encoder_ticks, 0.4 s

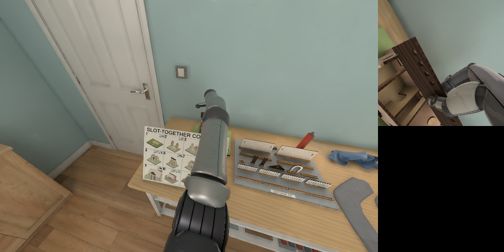R joints 4 106 110 34 -48 -50 18, 93 -795 177, -26 14 -96, 0 -99 -14, 0, tips 14 34 104, 16 45 105, 7 45 105, -9 36 47. Torso joints 795. Base. Head -75 40. Camera 72 -87 677, 20 -74 -65, -96 -27 0
2090,3251,3298,2437,1502,1481,2258,0,14,34,104,16,45,105,7,45,105,-9,36,47,795,0,0,2048,1200,2503

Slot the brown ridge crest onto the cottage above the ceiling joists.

2035,3339,3229,2641,1460,1682,2440,0,17,60,91,16,29,97,4,32,98,-9,36,47,794,0,0,2048,1201,2503
